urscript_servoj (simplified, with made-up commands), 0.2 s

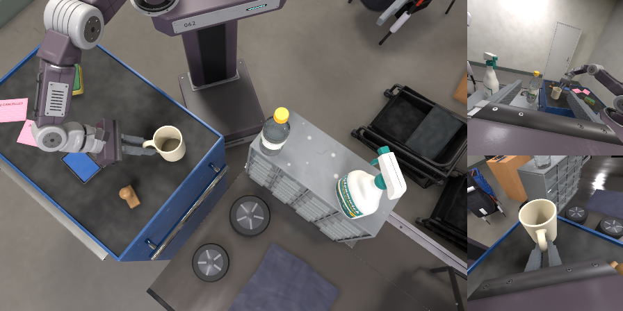R joints 41 66 61 38 83 43, 467 -325 1017, 11 71 -70, 99 -15 0, 14. L joints 50 17 106 67 102 53, 402 223 1339, 45 -87 -21, -89 -47 2, 110. Torso joints 772. Camera 820 -190 1917, -28 9 -96, 29 96 1
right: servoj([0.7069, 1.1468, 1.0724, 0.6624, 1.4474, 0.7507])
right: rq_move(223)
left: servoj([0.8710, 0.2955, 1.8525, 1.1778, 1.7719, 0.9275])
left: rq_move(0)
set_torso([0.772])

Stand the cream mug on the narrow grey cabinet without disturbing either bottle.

right: servoj([0.7007, 1.0887, 1.0890, 0.6683, 1.4837, 0.7803])
right: rq_move(255)
